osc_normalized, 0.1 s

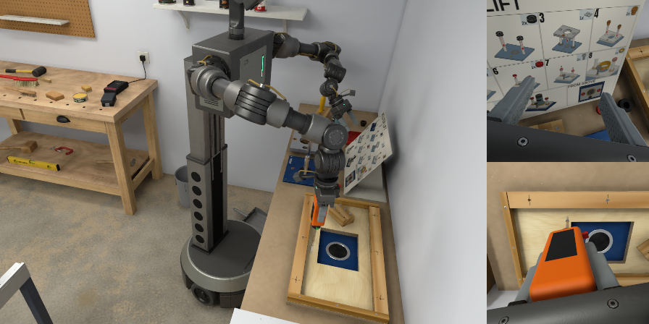R 608 -374 274, 0 1 -100, -50 87 1, 42. L 512 297 262, 70 -10 -71, -14 -99 0, 80. Base. Camera 825 -1256 1064, -41 71 -56, 86 51 2

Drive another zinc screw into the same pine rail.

[-0.006, -0.142, -0.032, -0.008, 0.003, 0.015, 0.42, 0.000, 0.000, 0.000, 0.000, 0.000, 0.000, -0.45, 0.000, 0.000, 0.000]
